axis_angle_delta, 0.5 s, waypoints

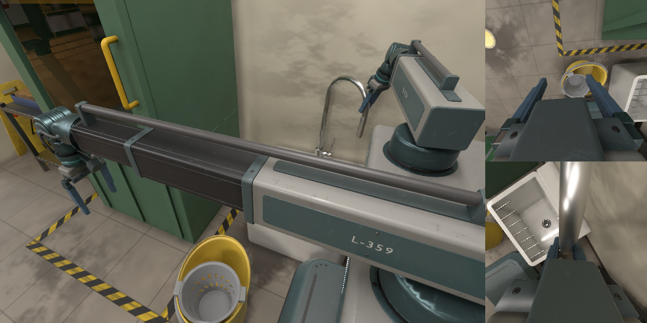R 185 -632 714, 24 -18 -95, -59 -81 0, 23. L 794 169 703, 0 0 -100, 0 -100 0, 80. Camera 192 423 1200, 38 -69 -61, -90 -44 -5

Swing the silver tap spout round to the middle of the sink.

right position: 0.7 1.1 -0.3; rotation: 0.40 0.45 -0.80 3.5; gripper: 1.9
left position: 0.0 0.0 0.0; rotation: -0.56 -0.83 0.00 0.1
